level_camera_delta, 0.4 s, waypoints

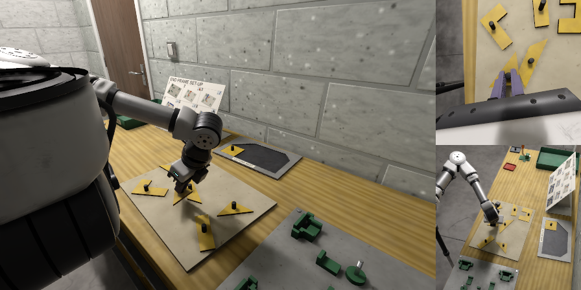R -117 395 513, -39 88 27, 58 0 81, 12. Base. Camera 472, -1 46 89, 100 3 0

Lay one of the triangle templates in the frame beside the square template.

R561483605500552500488
